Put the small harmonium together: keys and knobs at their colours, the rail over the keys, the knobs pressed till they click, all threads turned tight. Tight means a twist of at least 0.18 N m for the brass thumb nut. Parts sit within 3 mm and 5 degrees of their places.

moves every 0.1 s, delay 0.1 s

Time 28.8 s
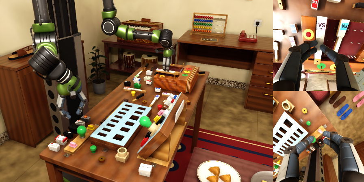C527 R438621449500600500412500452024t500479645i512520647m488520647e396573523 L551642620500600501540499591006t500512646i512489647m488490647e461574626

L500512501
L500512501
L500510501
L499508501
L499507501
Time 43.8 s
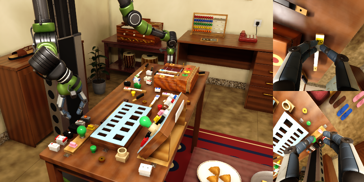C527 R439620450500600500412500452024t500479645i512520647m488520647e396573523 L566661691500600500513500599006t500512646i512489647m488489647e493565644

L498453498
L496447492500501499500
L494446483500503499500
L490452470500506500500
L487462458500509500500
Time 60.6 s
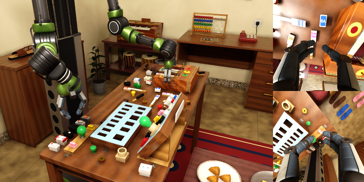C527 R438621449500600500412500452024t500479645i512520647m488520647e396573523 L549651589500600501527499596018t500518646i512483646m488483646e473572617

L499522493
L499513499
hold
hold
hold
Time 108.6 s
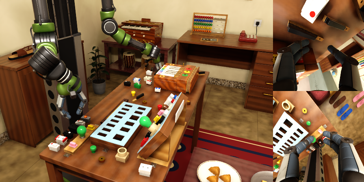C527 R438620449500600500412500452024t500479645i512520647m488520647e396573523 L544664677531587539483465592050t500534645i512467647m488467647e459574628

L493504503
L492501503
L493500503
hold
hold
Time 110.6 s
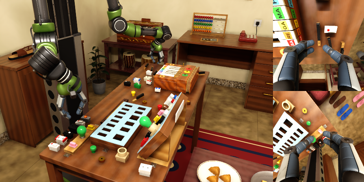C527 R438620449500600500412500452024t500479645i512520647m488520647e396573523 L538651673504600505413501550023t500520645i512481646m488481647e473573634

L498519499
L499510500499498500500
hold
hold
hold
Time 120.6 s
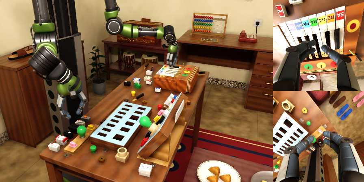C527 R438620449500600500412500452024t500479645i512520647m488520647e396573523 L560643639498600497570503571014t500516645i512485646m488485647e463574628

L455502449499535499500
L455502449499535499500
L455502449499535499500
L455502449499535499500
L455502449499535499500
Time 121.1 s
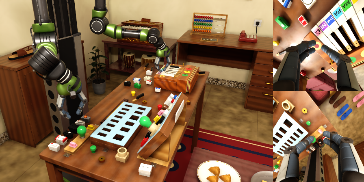C527 R438621449500600500412500452024t500479645i512520647m488520647e396573523 L541643617499600499597501526014t500516645i512485646m488485647e441573631

L455502449499535499500
L456502448499535500500
L456503448500535500500
L456506449500534500500
L457512450500533500500
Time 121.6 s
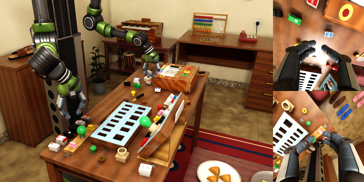C527 R438621449500600500412500452024t500479645i512520647m488520647e396573523 L522644594500600500596500474014t500516645i512485646m488485647e432570642

L461523457499529500500
L469533465499524501500
L480535477499516501500
L489531488
L495520495499503500500
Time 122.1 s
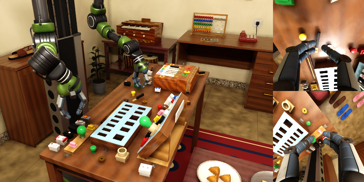C527 R438621449500600500412500452024t500479645i512520647m488520647e396573523 L506654577500600501578500437014t500516645i512485646m488485647e438570648

L498511499499501500500
hold
hold
hold
hold
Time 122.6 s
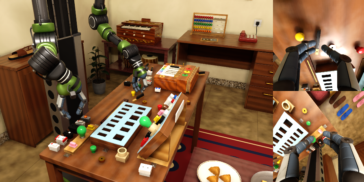C527 R438621449500600500412500452024t500479645i512520647m488520647e396573523 L505659575500600500576500435014t500516645i512485646m488485647e439571647

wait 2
L500506502t500504500i500496500m500496500
L500512503
L500518504
L501519503
L501517502
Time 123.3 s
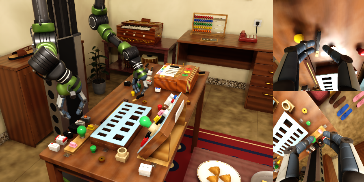C527 R438621449500600500412500452024t500479645i512520647m488520647e396573523 L506663576500600500576500435021t500520645i512482646m488482647e440571646

L500513502
L499508502
hold
hold
hold
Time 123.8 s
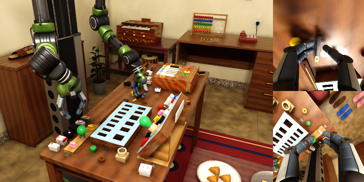C527 R438621449500600500412500452024t500479645i512520647m488520647e396573523 L506668576500600500576500435022t500520645i512481646m488481647e441572644

hold
hold
hold
L500500501
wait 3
Lt500496500i500504500m500505500
hold
Lt500496500m500505500
Lt500496500i500504500m500505500
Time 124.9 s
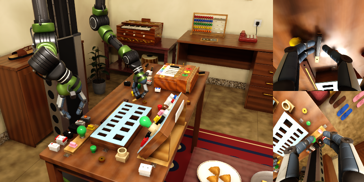C527 R438621449500600500412500452024t500479645i512520647m488520647e396573523 L506668576500600500576500435017t500518645i512483646m488484647e441572644

Lt500496500i500504500m500505500
Lt500496500i500504500m500505500
Lt500496500i500504500m500505500
Lt500499500i500499500m500501499
Lt500496498i500503499m500504498
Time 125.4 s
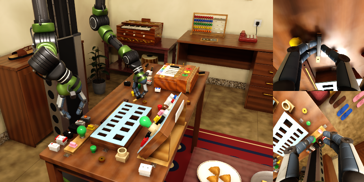C527 R438621449500600500412500452024t500479645i512520647m488520647e396573523 L506668576500600500576500435009t500514646i512487647m488489647e441572644

Lt500492496i500506497m500507496
Lt500490495i500508496m500509496
Li500508497
hold
hold
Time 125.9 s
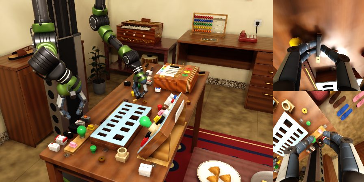C527 R438621449500600500412500452024t500479645i512520647m488520647e396573523 L506668576500600500576500435007t500512644i512488646m488489646e441572644

L500488501
L501476501
L503461505500497500500
L507452511500493500500
L517449521500485500500
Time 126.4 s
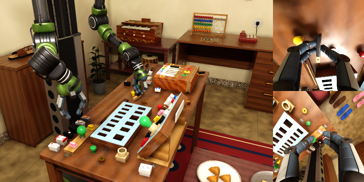C527 R438621449500600500412500452024t500479645i512520647m488520647e396573523 L506662577500600500577500436007t500512644i512488646m488489646e439571646

L525454532500478501500
L534466541499471501500
L539478547499467501500
L543488551500464500500
L544492553500463501500
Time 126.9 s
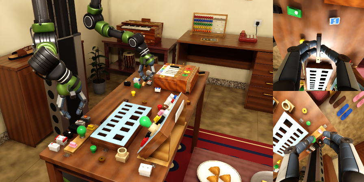C527 R438621449500600500412500452024t500479645i512520647m488520647e396573523 L518644590499600498593500464006t500512644i512488646m488489646e432570644

L544494554501462501500
L544495554501462501500
L544495553501462501500
L544495553501463501500
L544495553501463501500
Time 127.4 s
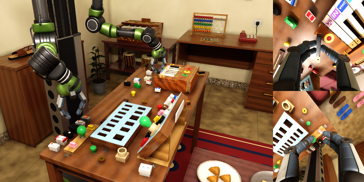C527 R438621449500600500412500452024t500479645i512520647m488520647e396573523 L537641612498600497598502520006t500512644i512488646m488489646e438572633

L545495554501463501500
L545495554501462501500
L545495553501462501500
L543497551501464502500
L539501547501467502500
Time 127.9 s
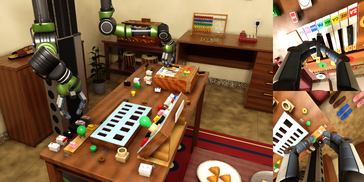C527 R438621449500600500412500452024t500479645i512520647m488520647e396573523 L556639635498600496572504569006t500512644i512488646m488489646e459574628

L527508533501477501500
L515514519501487500500
L505513508
L501508503500498500500
hold
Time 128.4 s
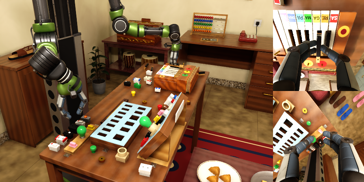C527 R439620450500600500412500452024t500479645i512520647m488520647e396573523 L568643648497600495547505588006t500512644i512488646m488489646e475572629

hold
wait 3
L499499500
hold
hold
hold
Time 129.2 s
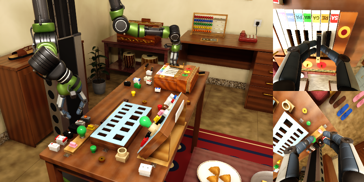C527 R438620449500600500412500452024t500479645i512520647m488520647e396573523 L568644648497600495546505589006t500512644i512488646m488489646e476572629

L498504500501499499500
L497508500501498499500
L497511499
L498511500t500492498i500508497
L499511500
L499509501
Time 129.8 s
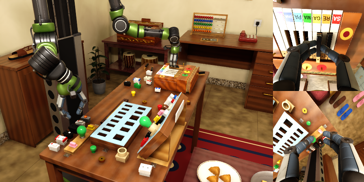C527 R438620449500600500412500452024t500479645i512520647m488520647e396573523 L567647648498600496545504589007t500512644i512488646m488489646e476572629

hold
hold
L499500500
hold
L499500500
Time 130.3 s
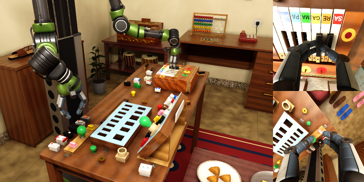C527 R438620449500600500412500452024t500479645i512520647m488520647e396573523 L567649648498600496545504589007t500513645i512488646m488490646e476572629

hold
Lt500496498i500504498m500504498
Lt500501500i500501500m500501500
Lt500502500i500498500m500498500
Lt500503500i500497500m500497500
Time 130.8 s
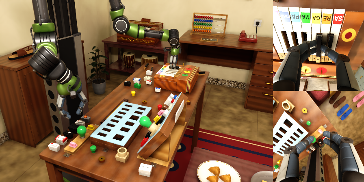C527 R438620449500600500412500452024t500479645i512520647m488520647e396573523 L567650648498600496545504589008t500513645i512488646m488489646e476572629

hold
Lt500501500
Li500501500
Li500501500
R497495499500503500500 L499494501
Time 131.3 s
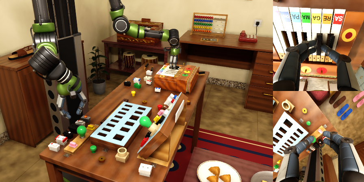C527 R438620449500600500412500452024t500479645i512520647m488520647e396573523 L567650648498600496545504589012t500516645i512486646m488486646e476572629

R495486496500508500500 L499483501
R491475492500514500500 L503469503500498500500m500499500
R487464489500521500500 L509457507501494500500i500499500
R483454486500526500500 L517449513501489500500t500501500m500498500
R482448483500530500500 L524445518501485500500
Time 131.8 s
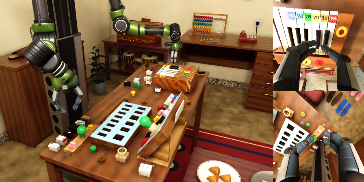C527 R435611446500600500405500469024t500479645i512520647m488520647e396573522 L569639649499600497541504591013t500516645i512486646m488486646e476572629

R481445482500532500500 L528444521501482500500i500499500
R481444482500532500500 L530443522501481501500
R481444482500533500500 L531443523501480501500
R480443482500533500500 L531443523501480501500
R480444482500533500500 L530443523501480500500
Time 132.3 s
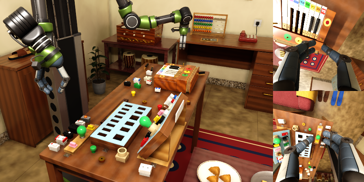C527 R427587438500600500401500516024t500479645i512520647m488520647e395572517 L582614658499600498515502599015t500517645i512485646m488484646e492567632

R480444482500532500500 L530443523501481500500
R481445482500532500500 L530443523501481500500
R482448483500530500500 L531442523502480500500
R484455486500526500500 L530444523501480500500
R487465489500520501500 L529446522501481500500
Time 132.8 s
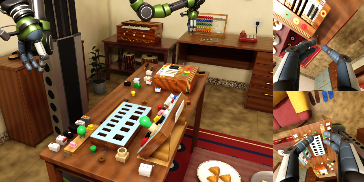C527 R420564431500600500420500560024t500479645i512520647m488520647e396568504 L596590668499600499485501599015t500517645i512485646m488484646e513554637

R490476493500514501500 L524453519501484500500
L519462515501487499500
R497495499 L512474510501492499500
hold
L501494502500498500500
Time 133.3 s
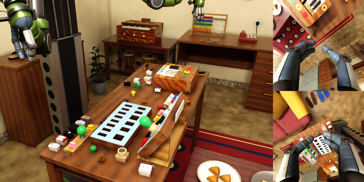C527 R417556428500600500431500572024t500479645i512520647m488520647e396565497 L605573675500600500465500594015t500517645i512485646m488484646e528539642

hold
L499499500500500500500
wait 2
L498499500
R498500500
R497500499
hold
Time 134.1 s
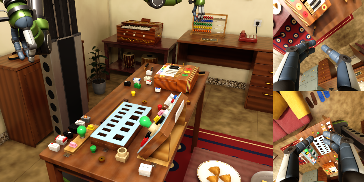C527 R417556428499600500430500572024t500479645i512520647m488520647e396565497 L605572675500600500464499593015t500517645i512485646m488484646e529537643

hold
hold
hold
B498503497
B491513488
B483526475
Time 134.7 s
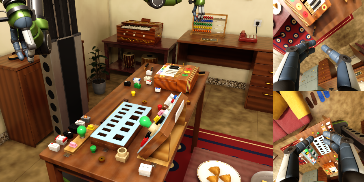C527 R416556428499600500431499572024t500479645i512520647m488520647e396564498 L606572675500600501465499594015t500517645i512485646m488484646e529537643

B475537464
R499495510 B471543458
B470545456
B472542459
B477534467
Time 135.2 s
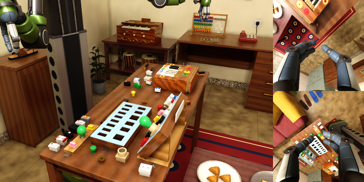C527 R395555453500600500441500581024t500479645i512520647m488520647e385565524 L616572672500600500477500597015t500517645i512485646m488484646e536538650

B486521478
B495508490
hold
hold
hold
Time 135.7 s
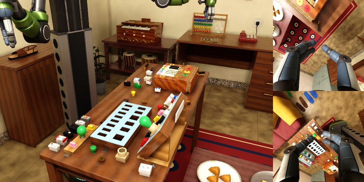C527 R386556466500600500447500585024t500479645i512520647m488520647e380564537 L622573669500600500484500599015t500517645i512485646m488484646e540538652

hold
hold
hold
hold
hold
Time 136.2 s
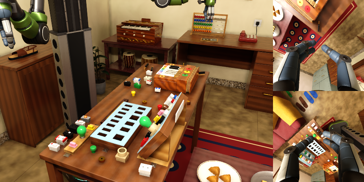C527 R386556466500600500447500585024t500479645i512520647m488520647e380565538 L621572669500600500484500599015t500517645i512485646m488484646e540537652

hold
hold
hold
hold
R499500502 L499500502
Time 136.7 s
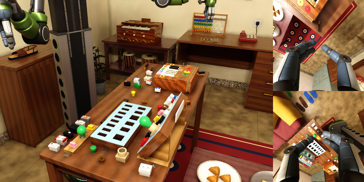C527 R386556465500600500447499585024t500479645i512520647m488520647e380565537 L622572668500600501484499599015t500517645i512485646m488484646e540537652

R499504501e501504499 L499504501e501503499
R499509500e501509499 L499508500e501508499
R499515500e501515499 L499514499e501514499
R499520500e501520499 L499518499e501519499
R499525500e501524500 L498524500e500523499
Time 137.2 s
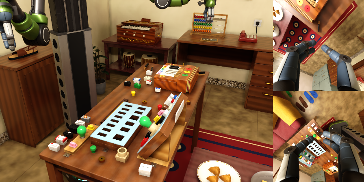C527 R386559465500600500447500585024t500479645i512520647m488520647e380567538 L622575669500600500484499599015t500517645i512485646m488484646e540540652

R498529500e501526502 L498529501e500526499
R498530501e501527503 L498530501e499526499
R498528501e501526502 L499528501e500525499
R499526501e501526501 L499525500e501524499
R499526500e501525500 L499524500e501524499
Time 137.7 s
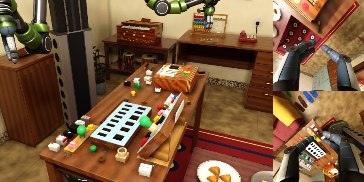C527 R386571465499600500447499585024t500479645i512520647m488520647e380578539 L622587668500600501484499599015t500517645i512485646m488484646e540551652

R499525500e501525499 L499523500e501524499
R499525500e501525499 L498524500e501525499
R499524501e500525498 L498523501e501525499
R499525501e500526499 L498525501e501525499
R498526501e500526500 L499526501e501525499
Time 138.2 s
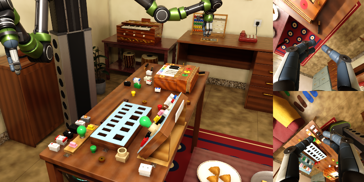C527 R386582465500600500447499585024t500479645i512520647m488520647e380589539 L622598668500600501484499599015t500517645i512485646m488484646e540562652

R498526500e500526499 L499525500e501525499
R499526500e500526499 L499525500e501525499
R499525500e501526498 L499524500e501525499
R499525500e501526499 L499525500e501525499
R499526501e500526500 L499525500e501525499
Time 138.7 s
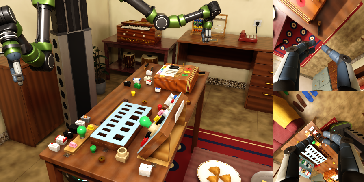C527 R386594465500600500447500585024t500479645i512520647m488520647e380601539 L622610668500600501484499599015t500517645i512485646m488484646e540574652

R499526501e500526500 L498525501e500525499
R499526501e500526500 L498525501e500525500
R498525500e500525499 L498524501e501525500
R498525500e500525499 L499524500e501525499
R498525500e500525499 L499524500e501525499
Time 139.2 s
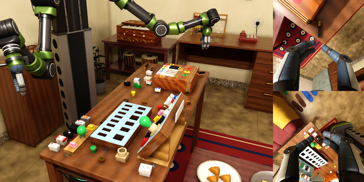C527 R386605465500600500447500585024t500479645i512520647m488520647e380612539 L622621668500600501484499599015t500517645i512485646m488484646e540585652

R499525500e501525499 L499524500e501525499
R499525501e501525499 L499524500e501525499
R499524501e501525499 L499524500e501525499
R499522501e500524497 L499521500e501524499
R499517500e500521495 L499517501e502522500
